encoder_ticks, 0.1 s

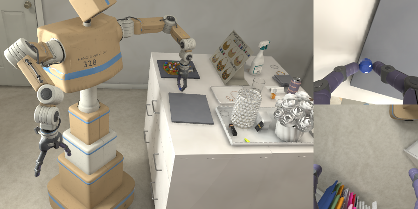R joints -47 138 11 79 -49 38 30, 405 -525 176, 0 0 -100, 0 100 0, 126, tips 0 -74 146, 0 74 147. L joints 94 71 -111 94 -72 0 -95, 334 498 58, 1 0 -100, 88 -47 0, 19, tips 0 18 146, 0 -18 146. Torso joints 622. Base. Camera 1188 -994 1071, -47 68 -56, 78 62 9
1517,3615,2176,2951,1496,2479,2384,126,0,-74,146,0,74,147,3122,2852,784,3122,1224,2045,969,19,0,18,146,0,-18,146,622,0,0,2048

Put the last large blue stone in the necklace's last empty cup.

1516,3615,2176,2950,1496,2479,2385,126,0,-74,146,0,74,147,3125,2956,791,3146,1206,2038,991,5,0,16,145,0,-15,146,622,0,0,2048
